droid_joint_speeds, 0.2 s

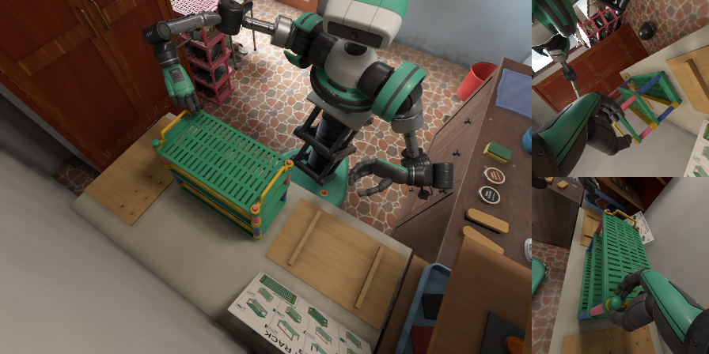R joints 123 49 -97 63 129 -87 -52, 564 -276 1158, -2 -1 -100, 34 94 -2, 30, tips 15 24 124, 24 69 125, 6 69 125, -10 41 64, -22 40 58. L joints 11 38 40 126 106 -92 -126, 418 299 1114, 91 -35 -22, 40 88 27, 34, tips 15 -22 124, 21 -71 125, 4 -71 125, -13 -72 121, -27 -74 109. Torso joints 242. Base. Camera 853 318 1820, -34 -31 -89, -68 73 1

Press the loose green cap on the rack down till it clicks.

[0.06, -0.07, 0.06, -0.13, 0.00, -0.13, 0.02, 0.69, 0.000, 0.000, 0.000, 0.000, 0.000, 0.000, 0.000, 0.000, 0.000, 0.000, 0.000, 0.000, 0.000, 0.000, 0.000, 0.00, 0.00, 0.00, 0.00, 0.00, 0.00, 0.00, 0.65, 0.000, 0.000, 0.000, 0.000, 0.000, 0.000, 0.000, 0.000, 0.000, 0.000, 0.000, 0.000, 0.000, 0.000, 0.000, 0.000, 0.000, 0.000, 0.00]
